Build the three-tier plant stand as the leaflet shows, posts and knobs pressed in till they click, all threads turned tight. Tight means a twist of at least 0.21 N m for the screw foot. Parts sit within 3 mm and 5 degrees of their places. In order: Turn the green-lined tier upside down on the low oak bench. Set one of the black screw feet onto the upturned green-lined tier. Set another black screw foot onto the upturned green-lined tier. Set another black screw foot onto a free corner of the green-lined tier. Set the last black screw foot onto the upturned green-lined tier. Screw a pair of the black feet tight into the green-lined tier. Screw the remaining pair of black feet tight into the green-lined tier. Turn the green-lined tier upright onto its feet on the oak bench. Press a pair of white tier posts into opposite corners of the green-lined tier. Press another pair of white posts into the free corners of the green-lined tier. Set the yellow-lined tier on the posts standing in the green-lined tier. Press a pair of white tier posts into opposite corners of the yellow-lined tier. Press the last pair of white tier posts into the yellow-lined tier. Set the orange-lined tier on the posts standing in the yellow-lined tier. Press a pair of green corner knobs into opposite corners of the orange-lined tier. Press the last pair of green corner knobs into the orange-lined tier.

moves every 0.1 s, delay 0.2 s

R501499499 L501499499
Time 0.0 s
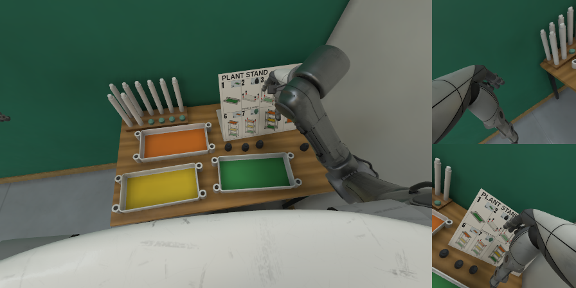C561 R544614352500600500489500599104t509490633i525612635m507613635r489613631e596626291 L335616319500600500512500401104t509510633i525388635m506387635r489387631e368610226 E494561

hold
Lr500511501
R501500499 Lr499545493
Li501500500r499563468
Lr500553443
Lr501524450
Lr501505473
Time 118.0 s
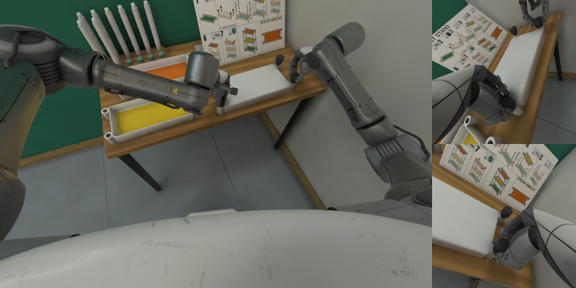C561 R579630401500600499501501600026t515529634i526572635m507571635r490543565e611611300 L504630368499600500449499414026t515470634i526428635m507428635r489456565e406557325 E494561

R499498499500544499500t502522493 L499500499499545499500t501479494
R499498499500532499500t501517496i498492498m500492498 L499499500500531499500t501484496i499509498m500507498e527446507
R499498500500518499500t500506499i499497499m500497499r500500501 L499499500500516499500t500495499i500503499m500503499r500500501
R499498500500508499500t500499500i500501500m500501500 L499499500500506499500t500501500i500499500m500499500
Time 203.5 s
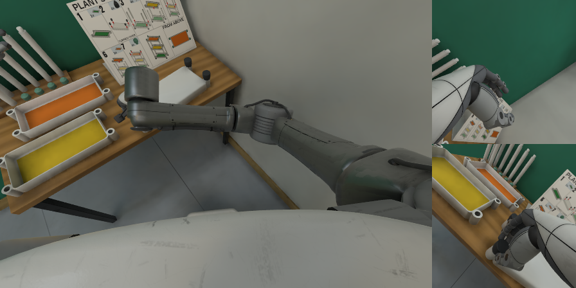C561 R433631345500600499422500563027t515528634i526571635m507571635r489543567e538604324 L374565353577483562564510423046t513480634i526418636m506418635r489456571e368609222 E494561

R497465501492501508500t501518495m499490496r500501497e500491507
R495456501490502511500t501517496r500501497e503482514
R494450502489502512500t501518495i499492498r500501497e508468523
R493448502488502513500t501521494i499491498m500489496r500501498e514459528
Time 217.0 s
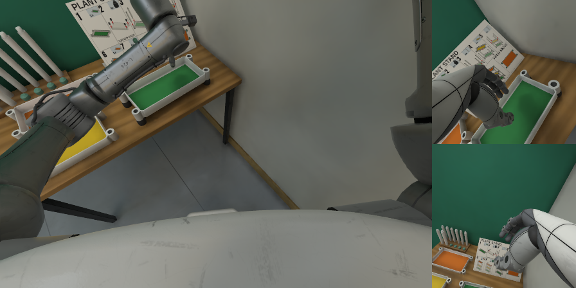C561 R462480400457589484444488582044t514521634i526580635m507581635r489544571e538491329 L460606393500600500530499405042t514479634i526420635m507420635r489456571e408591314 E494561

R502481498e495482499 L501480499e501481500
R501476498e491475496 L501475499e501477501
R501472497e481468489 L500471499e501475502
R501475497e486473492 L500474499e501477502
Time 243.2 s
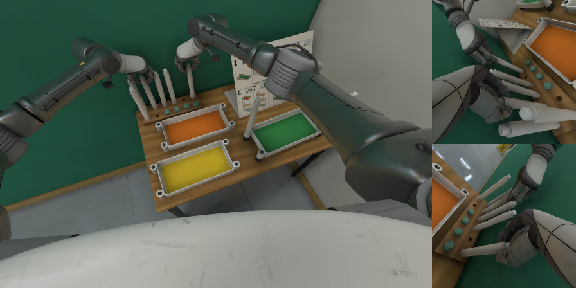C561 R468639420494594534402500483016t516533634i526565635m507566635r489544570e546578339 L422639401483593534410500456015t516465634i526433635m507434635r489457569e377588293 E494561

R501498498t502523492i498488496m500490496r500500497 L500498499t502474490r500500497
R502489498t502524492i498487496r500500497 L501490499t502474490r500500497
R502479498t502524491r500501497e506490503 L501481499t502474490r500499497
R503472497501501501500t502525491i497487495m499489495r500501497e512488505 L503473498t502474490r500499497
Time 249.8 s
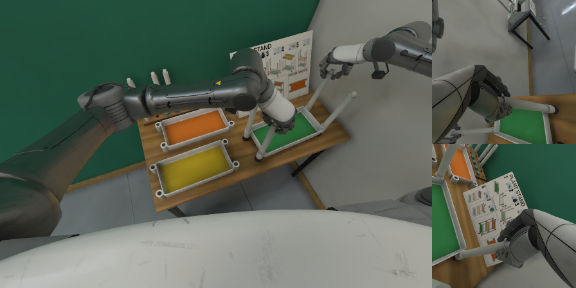C561 R608624395517595525416500555014t516535633i526565635m506566635r489546560e646558287 L547624335518594528417500555014t516464634i525432635m506435635r489453560e434590322 E494561

R501506497t499530487 L497505496t499469486i497519493
R501508497t499530487 L497507496t499469486
R500508498t499530487 L498509498t499469486
R499510499t499530487 L499509499t499469486
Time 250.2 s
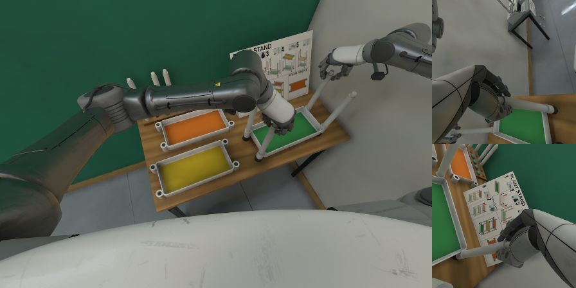C561 R608626394517595526416500555014t516535633i526565635m508566634r489546560e646558287 L546625334518594528417500555014t516464634i526433635m507435635r489453560e433591321 E494561

R500514499t499530487 L499512500t499469486
R500516499t499531488 L499514500t499469487
R500518499t503532487i497484494 L499516501t504467485i498516494m499516492
Rt504532486m498487494 L499516501499500502500t504467486
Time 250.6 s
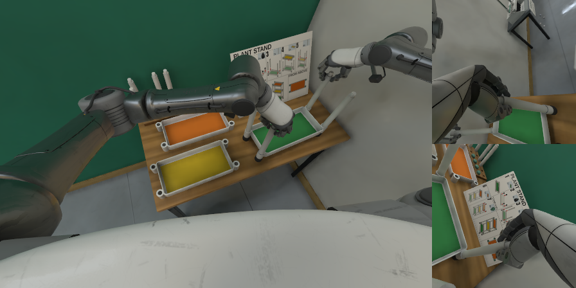C561 R609627396517595527416499555014t516534633i526564635m508565634r489546560e646560289 L547627335519594528417500555014t516464633i525433635m507435635r489453560e434592321 E494561

R501517498t504533486 Lt504467485m499515493
Rt504532487 Lt504467486
Rt504532487 Lt504467486
R500513498t504532487 L498512500t504467486
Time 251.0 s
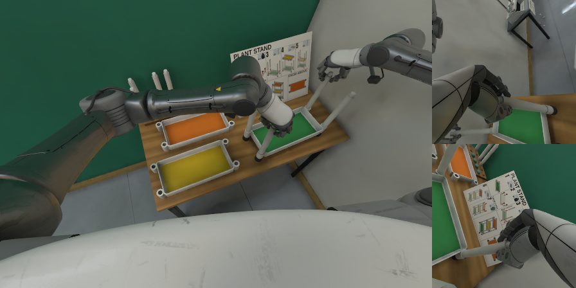C561 R609628396517595527416499555014t516534633i525564634m506564633r489546560e646561290 L547628336519594528417500555013t516464633i526434634m506436634r489453560e434592322 E494561

R501507499t504532487 L498506500t504467486e500505498
R501501499t504532487 L498500500t504467486
R500496499t504532487 L498495500t504467486
R500493498t503532486 L498492500t504467486
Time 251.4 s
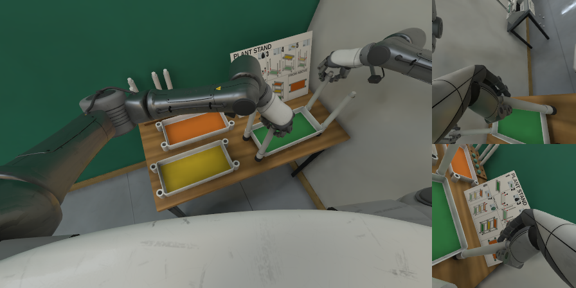C561 R608627395516595526416500555014t516534633i526564635m506564633r489546560e646560289 L547627335518594527417500555013t516464633i526434635m506436634r489453560e434592321 E494561

R500493498t503532486m500487494 L498492499t504467485
Rt503532487 L499494497t504467485
Rt503532487 Lt504467486
Rt503532487 Lt504467486
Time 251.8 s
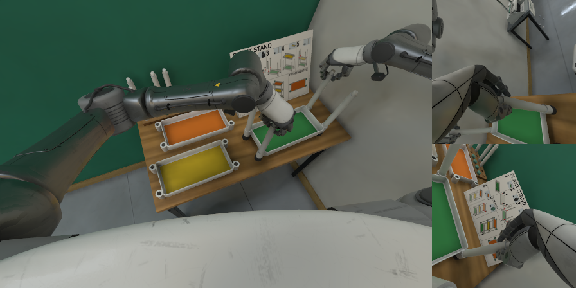C561 R608625394516595525416500555014t516535633i526564635m506565634r489546560e646558287 L546625334518595527417500555013t516464634i527433635m506436634r489453560e433591321 E494561

R499498499t503531487m500486494 Lt504467486
Rt503531487 Lt504468485
Rt503531487 Lt504468485
Rt503531486 Lt504468485
Rt503532486 Lt504468485
Rt503531486 Lt504468485
R499500499t502518494i498491497m500492497 L499500499t502481493i498509497m500509496
R499503499t500502500i500499500m500499500 L499503499t500498500i500501500m500501500
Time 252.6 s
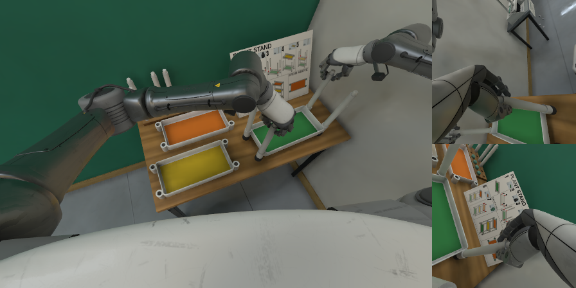C561 R608625394516595525416500555014t516535634i526565635m506565634r489546560e646558287 L546625334518595527417500555013t516464634i527433635m506436634r489453560e433591321 E494561

R499504499500500500500t500499500i500501500m500501500 L499504498t500501500i500499500m500499500
hold
Rt500500499i500501500m500501500 Lt500500499i500499499m500499499
Ri500501500m500501500 Li500499500
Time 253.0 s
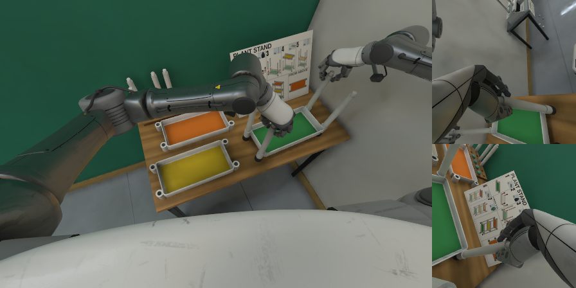C561 R608627394516595526416500555018t516532634i526566635m505566634r489546560e646559287 L546626334518595527417500555018t516466634i527431635m506434635r489453560e433592320 E494561

R499494499t500497500i500504500m500504500 L499494499t500503500i500496500m500496500
R499484498 L498484499m500496500
R498473498t500502500i499500500m501500500r500497511 L496474499t500501501i499499501m501498501r500503511
R495467497499500500500t501511498i499494499m501495499r500497509 L493470497499498500500t501492499i498504500m501503500r500503510
R486469494497499500500t500500501i500500501m501501501r500498509 L484478495498495500500t502481495i498510498m500509498r500502505
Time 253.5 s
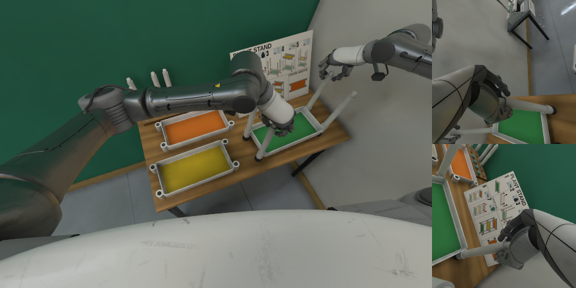C561 R608623394516595525416500555024t515530634i526570635m505570634r489546561e646556287 L546622334518594528417500555024t515469634i527428635m506430634r489453561e433589322 E494561

R471478489494497500500t500499500i500501500m500501501r500500503 L469497492497492499500t500500501i500502500m500501500r500500503
R457487484491496500500t499496501m500502501 L456514489496489499500t499506502
R448493480488495501500 L450523487495487499500t498510502
R445495479487495501500e489505522 L449526487495487500500m500498501
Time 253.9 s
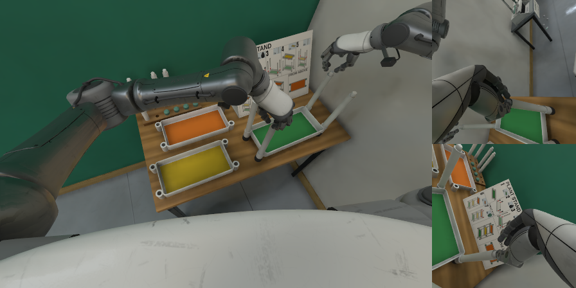C561 R600613391516597520415503553020t516533634i525568635m506569635r489543571e645552289 L537617332516595526412502548010t517460633i525433635m507435634r489456570e422591319 E494561

R444496479487494501500e486507526 L449527487495487500500
R445497479488495501500e484508527 L449527487495487500500e453525461
R444497478488495501500e482510529 L449527486495486500500
R444497478487495501500e479511531 L449527487495486500500
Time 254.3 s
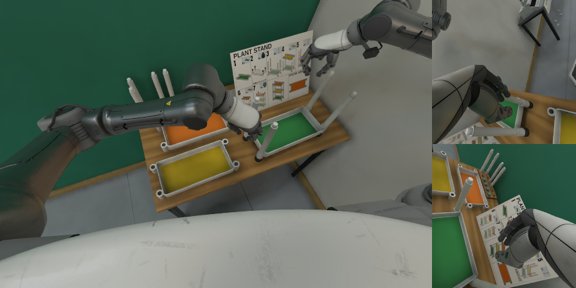C561 R579612382514599504411511545020t516532634i525569635m506569635r489543571e641555298 L517628327513597522405506530020t516467634i526431635m507431635r489456572e402602305 E494561

R444496478487494501500e476510533 L448526487495486500500
R444498479487495501500 L448527487495487500500
R444498479488495501500 L449527487495487500500
R445499478488496501500 L449526487495487500500
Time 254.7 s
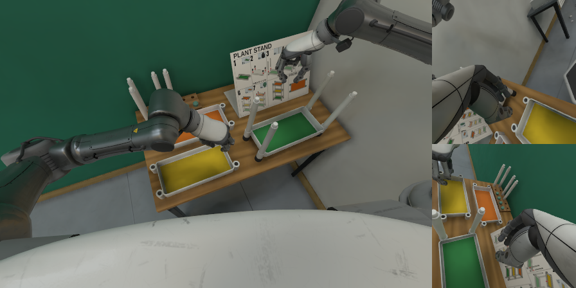C561 R557610372514598488408518536020t516532634i525569635m506569635r489543571e632558310 L496639321510598517401508511020t516467634i526431635m507431636r489456572e384607285 E494561

R446501476489497501500 L449526487495486500500
R448506474491499501500 L449527487495486499500
R451512471493502501500 L448527487495486499500
R456519468496506502500 L448527487495487500500
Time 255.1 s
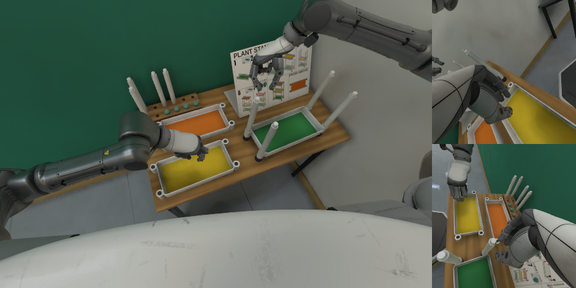C561 R535611362515595473407522528020t516532634i525569635m506569635r489543571e621563321 L475650316508599512401509491020t516467634i526431635m507431636r489456572e370606263 E494561

R462527465499510502500 L449526487495487500500
R470533464503513502500 L452526488495487500500
R479537464506516501500 L457525489496488500500
R486539466508518501500 L468524492497491500500
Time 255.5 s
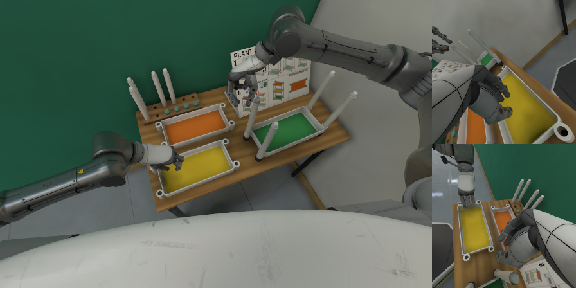C561 R517619349511594467409523536020t516532634i525569635m506569635r489543571e616574322 L454661310508600506405509472020t516467634i526431635m507431636r489456572e360598244 E494561

R491539468509518501500 L483522495
R495538470510518501500 L495517498
R499538472511518501500 L500508499500500501500
R500538473511518500500
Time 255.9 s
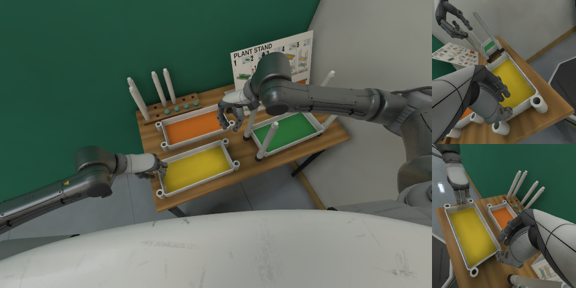C561 R511635336502597476421516559020t516532634i525569635m506569635r489543571e617592312 L443671307508600503408509462020t516467634i526431635m507431636r489456572e358596238 E494561

R500538472511518500500
R500538472511518500500 L501499500
R500538473511518500500
R500538474510517499500
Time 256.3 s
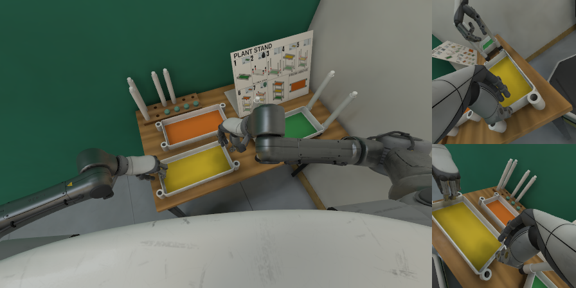C561 R510650326497599491438505579020t516532634i525569635m506569635r489543571e614614293 L443672307507600503408508461020t516467634i526431635m507431636r489456572e358597238 E494561

R500537476509515499500
R500533482507511499500
R501528490505506499500e494511477
R501519496e498503491
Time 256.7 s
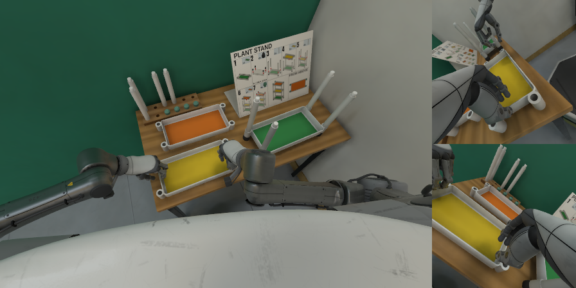C561 R510665317496600504458494591020t516532634i525569635m506569635r489543571e608628272 L443672308507600503408508462020t516467634i526431635m507431636r489456572e359597239 E494561

R501509499
hold
hold
hold
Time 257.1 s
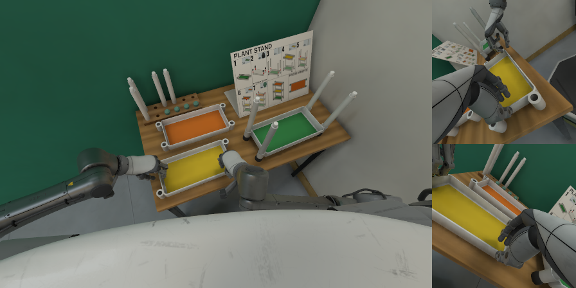C561 R510672316497600507461492592020t516532634i525569635m506569635r489543571e608629270 L443672308507600503408508462020t516467634i526431635m507431636r489456572e359597239 E494561

hold
R502500500 L501499499
R503501500 L502499499
hold
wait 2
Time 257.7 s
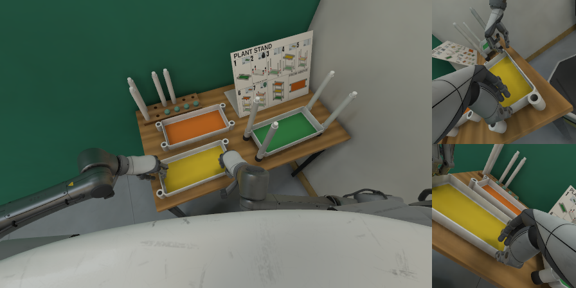C561 R511672316497600507461492592020t516532634i525569635m506569635r489543571e608629270 L444672308507600503408508462020t516467634i526431635m507431636r489456572e359597239 E494561

R501505499 L501506500
R501511500500501500500t500501500m500499500 L501512500t500499500i500502500m500502500
R501516500t501505500i500496500m500496500 L501516500t501496500i500505500m500505500
R500516500m500496500 L501516499i500505500m500506500
R500514500i500496500m500495500 L501515499t501496501i500506500m500506500e507511496
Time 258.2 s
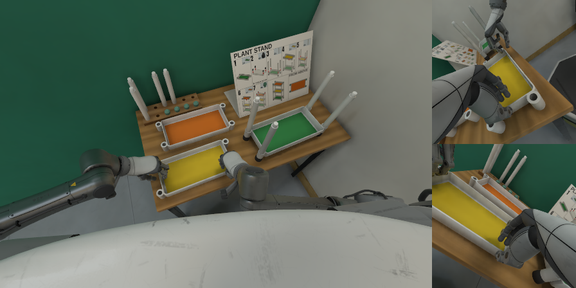C561 R511675316497600507461492592020t516533634i525568635m506568635r489543571e608629268 L444675308507600503408508461018t516467634i526432636m507432636r489456572e360599239 E494561

R500511500500500500500t501503500i500496500m500495500 L501511499501500500500t500497501i500506500m500506500e506509496
R501506499t500503500i500496500m500495500 L501506499t501496500i500506500m500506500
R501502499t500503500i500496500m500495500 L501502499t501494500i500506500m500506500
Rt500503500i500496500m500495500 Lt501494500i499505500m500501500
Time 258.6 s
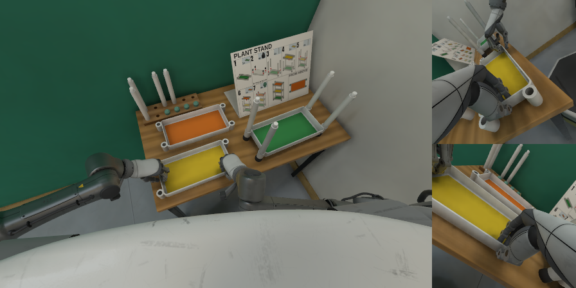C561 R511681316497600507462492592008t517538634i525563635m506562635r489543571e607630267 L444681308508600503408508462006t516462635i526440636m507440636r489456572e362603238 E494561

Rt500503500i500496500m500498500 Lt500499499i499502499m500502499
R500500500t501503500i500495500m500501499 L500500500t502482492i497509495m499510494r500500498
Rt501507498i499497499m500496498 Lt504466482i495517491m498518489r500500497
Rt503524490i497489495m499487494r500501498 Lt506456474i494523488m498522486r500500497
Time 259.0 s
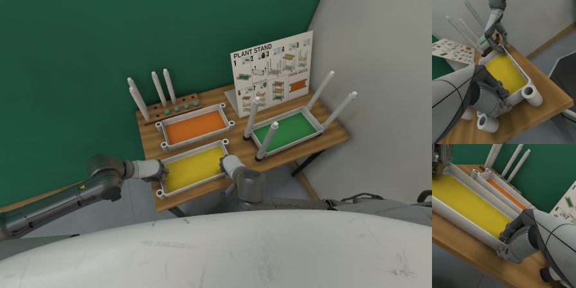C561 R511681316497600507462492592002t517540634i526559635m507559636r489543571e607630267 L444681308507600503408508462001t517460635i526442636m507442636r489456572e362603238 E494561

R501498499t505538479i496482490m498480489r500500497 L501497499t506458475r500500497
R501489499t506542475i496479489m498479487r500500497 L501488499t505458476r500500497
R501478499t506542475i495479489m498479487r500500497e502497508 L501478499t505459475i495521489r500500497
R500469502t506541475m497478487r500500497e502496513 L501469502t505459475r500500497
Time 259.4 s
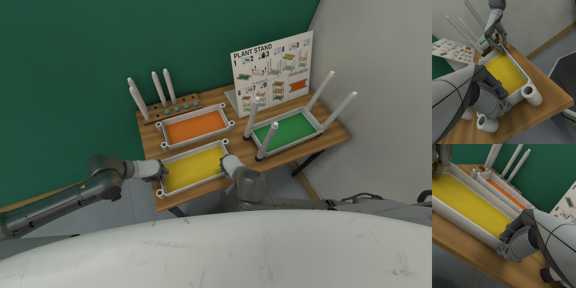C561 R511681316497600507462492592000t517543634i525557635m507557635r489544569e608630267 L444681308507600503408508462000t517457634i524444635m507444635r489456568e362603238 E494561

R500465506t505541476r500500497e500495516 L500465505t505458475r500499497
R500462515t505541475r500501497e498494521 L501462514t505459475r500499497
R501461524t505541475r500501497e497492529 L501461523t505459475r500499497
R501460531t505541475r500501497e497489535 L501460531t505459475
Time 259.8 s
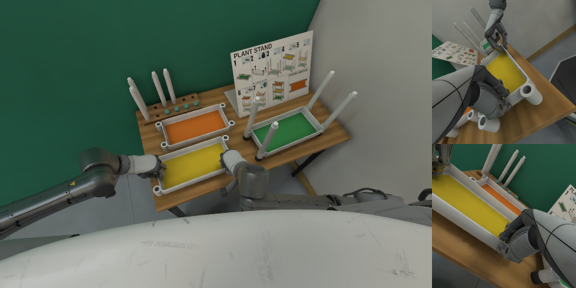C561 R511669318497600507462492592000t517544633i526557635m507557635r489544565e608628273 L444669309507600503408508461000t517457633i527444635m506444635r489456564e358596240 E494561

R501459535t505541476m498478486r500501497 L501460534500499500500t505459475r500499498
R500459535500500500500t505540476 L501459534t505459475
R501459535t505540476r500501498 L501459533t505459476r500499499
R501458535t505540476r500501499e496479538 L501459534t505459476
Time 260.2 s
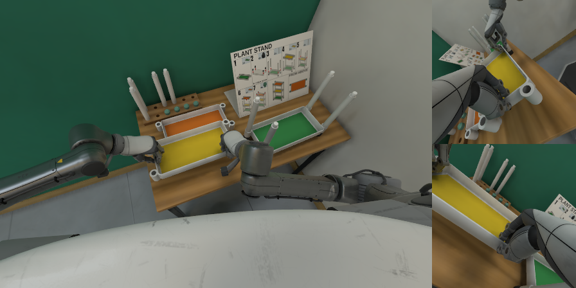C561 R511653331497600507461492592000t517544633i526557635m507557635r489545561e606623287 L444653322508600503408508461000t517457633i527444635m506444635r489454561e356589252 E494561

R501459535t505541476e497476538 L501459534t505459476
R502459535t505540476 L501459534t505459476
R503459534t505540476 L503459533t505459476
R506459534501499500500t505540476 L506459532t504459476i493521489
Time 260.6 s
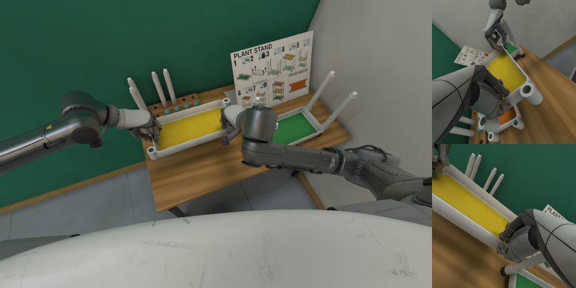C561 R511637345497600507461493592000t517544633i526557635m506557635r489546560e605614302 L444637336508600503408508460000t517457633i527444635m506444635r489454560e357581265 E494561

R511460533t505540476 L510459531t504459476
R518460531t505540476m498477485 L518460530501499500500t504459476
R526463528t505540476 L525463527t504459476
R535468522t505540476 L535468521t504459476
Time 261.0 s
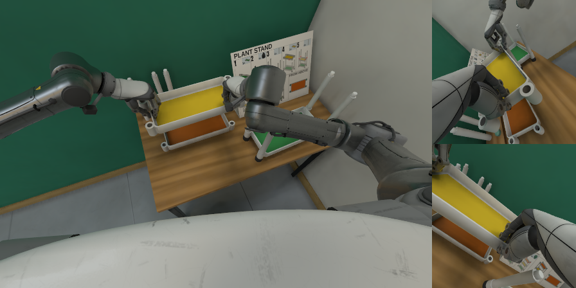C561 R513621359497600507460492591000t517544633i526557635m506557635r489546560e606603312 L447620350508600503409508460000t517457633i526444635m506444635r489454560e360576278 E494561

R542473516t505540476e534471494 L542473515t504459476
R548479509t505540476e539472485 L547479509t504459476
R551485504500500500500t505540476e540477476 L550484504t504459476
R553491499t505540476 L552491498t504459476
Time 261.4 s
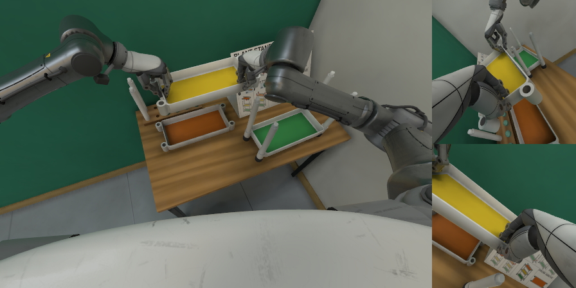C561 R527609368497600507460492591000t517544633i526557635m507557635r489546560e619591310 L461608358508600503409508460000t517457633i526444635m506444635r489454560e370575293 E494561

R553495495t505540476 L553495494t504459476
R553498492t505540476 L552498491t504459476m498522486
R553499491500500500500t505540476 L552499490501499500500t504459476
R552500491t505540477 L552500490t504459476
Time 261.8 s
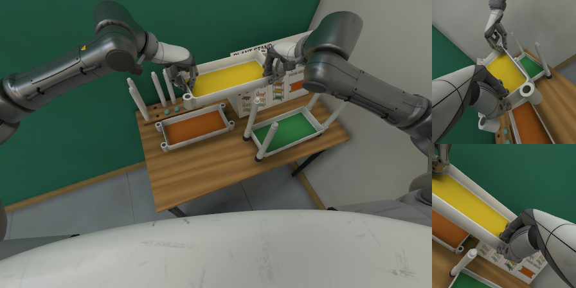C561 R548606368497600507460492591000t517544633i526557635m507557635r489546560e635583295 L482605358507600503409508460000t517457633i526444635m506444635r489454560e383578305 E494561

R552500491t505540477 L552501490t504459476
R552500491t505540477 L551501491t504459476
R552499491t505540477 L551500491t503459476
R552499491t505540477 L551500490t503459476
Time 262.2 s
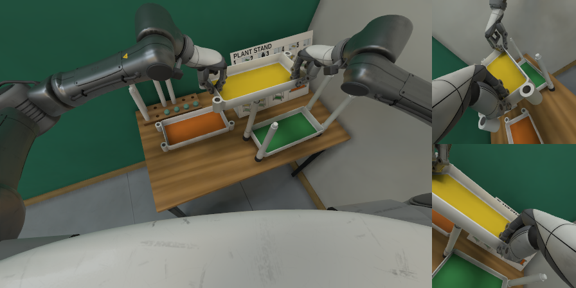C561 R570606365497600507459492591000t517544633i526557635m507557635r489546560e648571277 L503606355507600503409508459000t517457633i526444635m507444635r489454560e399582315 E494561

R552499491t505540477 L551500490t503459476
R551499490t505540477 L551500490t503459476
R550499490t505540476e506472471 L550500490t503459476
R546500491t505540476e504480475 L545500491t503459476
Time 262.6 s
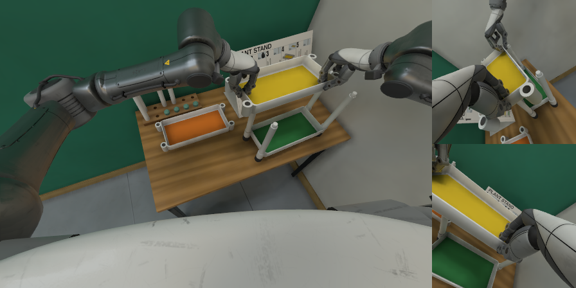C561 R591606362496600507459492591000t517544633i526557635m507557635r489546560e654556261 L525606352507600503409508459000t517457633i526444635m507444635r489454560e418584322 E494561

R539501493t505540476m497476484e502490483 L538502492t503459476
R524507495t505540477i495480490e501499490 L523507495t503459476
R510510497t505540477 L510511498t503459476
R502508498t505540476 L501510499t503459476
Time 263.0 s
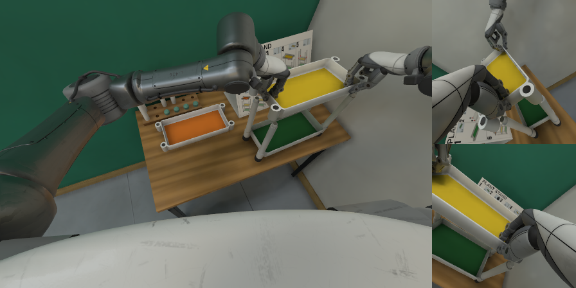C561 R609607360496600507459492591000t517544633i526557635m507557635r489546560e655551252 L542606350507600503409508459000t517457633i526444635m507444635r489454560e432584324 E494561

Rt505540476i496479489 Lt503459476
R499499498t504540477 Lt503459476
R499499498500500500500t504540477 Lt503460476
Rt504540477i495480490 Lt503459476
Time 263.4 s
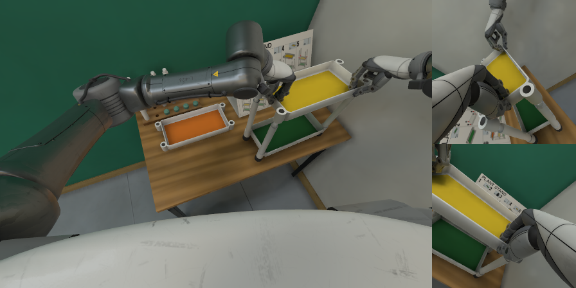C561 R611609360497600507459492591000t517544633i525557635m507557635r489546560e655552251 L544609349507600504409508459000t517457633i526444635m507444635r489454560e433586324 E494561

Rt504540477 Lt503459477
Rt504540477 Lt503459477
Rt504540477 Lt503459477
R499498498t504540477 L498498498t503459477
R498498498t504539477 L497498498t503459477
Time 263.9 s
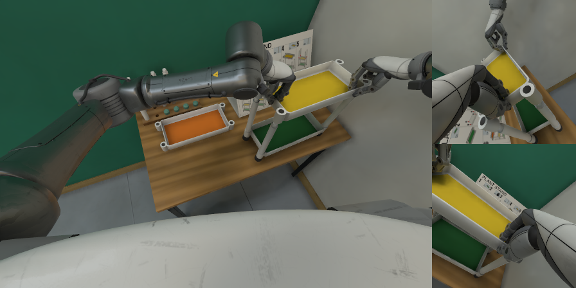C561 R610610360497600507459492591000t517544633i525557635m507557635r489546560e655552252 L544609349507600504409508459000t517457633i526444635m507444635r489454560e433586324 E494561

Rt504539477 Lt503459476
Rt504539477 L498499499t503460476
Rt504539477 Lt502460477
Rt504539477m497476483 Lt502460477
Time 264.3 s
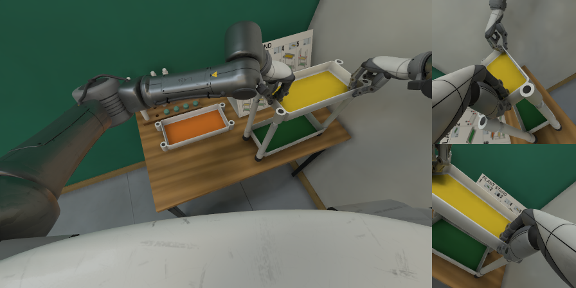C561 R610609360497600507459492591000t517544633i525557635m507557635r489546560e655552252 L544609349507600504409508459000t517457633i526444635m507444635r489454560e433586324 E494561

R499498498501500500500t504539477 Lt502460477
R500500498503500500500t504539477 L499500499503500501500t502460477
R500501498504501500500t504539477 L499501498504500501500t502460477
R500502498505501501500t504539477 L500501498505500501500t502460477
R500501499505500501500t504539477 L499501498505500501500t502460477
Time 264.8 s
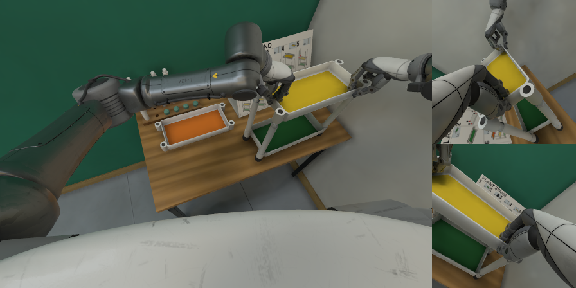C561 R610610359496600509459490591000t517544633i525557635m507557635r489546560e655553251 L544609349507600506409508459000t517457633i526444635m507444635r489454560e433586323 E494561

R500501499504500501500t504539477 L499502498504500501500t502460477
R499500499503500500500t504539477 L499501499503500501500t502460477
Rt503539477 Lt502460477
Rt503539477 Lt502460477
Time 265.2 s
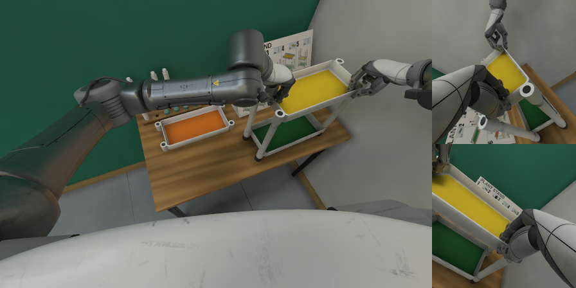C561 R610611360495599515459484590000t517544633i525557635m507557635r489546560e655558247 L544611350505599512409510459000t517457633i526444635m507444635r489454560e433587323 E494561

Rt503539477 Lt502460477
Rt503539477 Lt502460477
R500499499t503539477 L499500498501500500500t502460477
R500502499501500500500t503539477m497475483 L499502498t502460477
R500504499502500500500t503539477 L499504497502500500500t502460477
R500505499t503539477 L499505498t502460477
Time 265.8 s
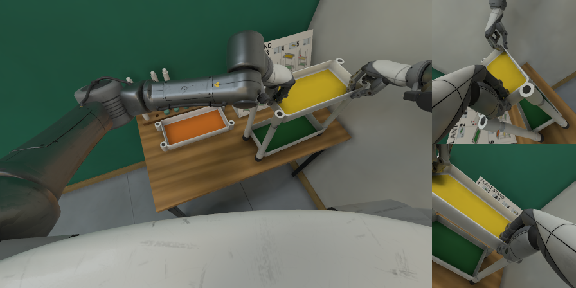C561 R610612360495599516459483590000t517544633i525557635m507557635r489546560e655559247 L544611350505599513409510460000t517457633i526444635m507444635r489454560e433587323 E494561

R499505499t503539477 L499506498t502460477m497522485
R499505499t503539478 L499506499t502460477
R499506499t503539478i496481491 L499506499t502460477
R500505499t503539478 L499506499t502460477i494520490
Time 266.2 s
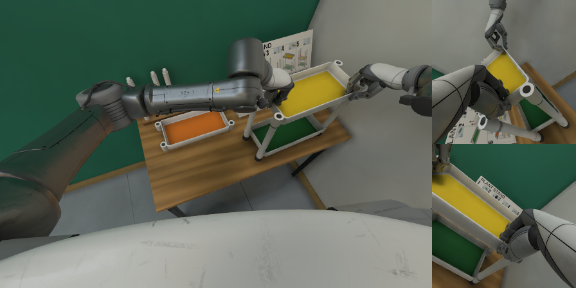C561 R610615360495598517459482589000t517543633i525557635m507557635r489546560e654562247 L544614349505599514409510460000t517457633i526444635m507444635r489454560e433589322 E494561

R500504499t503539478 L499504499t501460477
Rt503539477i495482491 Lt501460477
Rt503539478i494482491 Lt501460477
Rt503539478i496480490 Lt501460477
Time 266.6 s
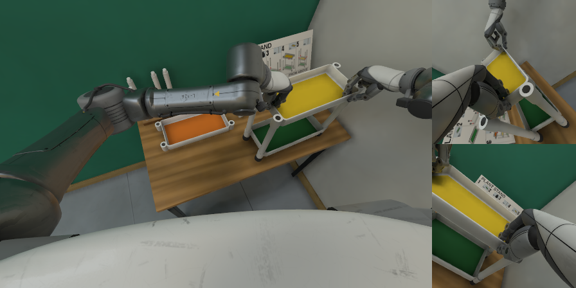C561 R610616360495598517459482589000t517544633i525557635m507557635r489546560e655563247 L544616350505599514409511460000t517457633i526444635m507444635r489454560e433590322 E494561

Rt503539478i498479490 L499500499t501460477
Rt503539478i495482491 Lt501460477 E496493
Rt503539478 Lt501460477 E485473
Rt503539478 Lt501460477 E471449
